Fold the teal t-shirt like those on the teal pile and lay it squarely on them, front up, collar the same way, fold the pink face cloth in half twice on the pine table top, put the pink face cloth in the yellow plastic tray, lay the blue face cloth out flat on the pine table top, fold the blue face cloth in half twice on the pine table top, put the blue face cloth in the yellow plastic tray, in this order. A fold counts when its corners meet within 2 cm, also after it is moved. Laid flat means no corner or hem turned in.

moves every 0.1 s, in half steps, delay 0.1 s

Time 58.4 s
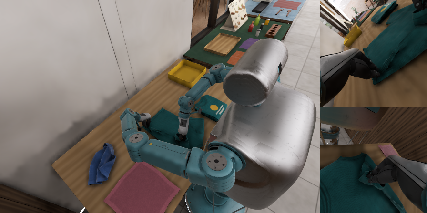C549 R521720380500600500472500404000t513543625i522549625m503550627e577658451 L463721405500600500438500421000t514461626i521448626m504450625e469647327

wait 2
Rt505532485i496480490 Lt504467485
Rt504521492i498489495m502495496 Lt503478491i500510496m500501498
Rt502498498i499509501m501509498 Lt501499497i500495499m500489500
Rt502483499i500519501m501518499 Lt501515499i500485500m500481501
Rt502482499i498517499 Lt500519499i499483500m500483501
Rt501479500i498516499m500514500 Lt500518500i500484499m500488500
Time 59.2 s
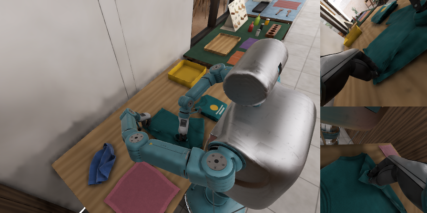C549 R521720380500600500472500404002t514541624i522557626m504559625e577658451 L463721405500600500438500421005t515462624i521443626m504440625e469647327

Rt500490500i499508500m500506500 Lt500508500i500493499m500495500
Lt500502500
hold
Ri500499500 Lt500499500i500501500
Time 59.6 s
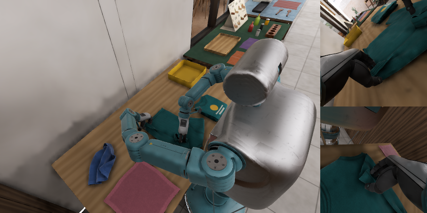C549 R521720380500600500472500404034t515522624i521572626m504571625e577658451 L463721405500600500438500421035t515478624i521428625m504429625e469647327

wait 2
R501498502 L501500502
L501498502
R502498503 L501498502
L501498502
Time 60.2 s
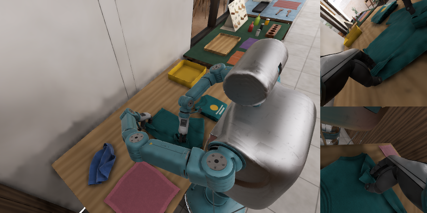C549 R521719380500600500472500404034t515522624i521571626m504571625e577657451 L463721405500600500438500421034t515477624i521429625m504429625e469647327

R502498503 L502498503
R502494506 L502496503
R505490509500502500500 L502492503
R506486513500506500500 L504488505
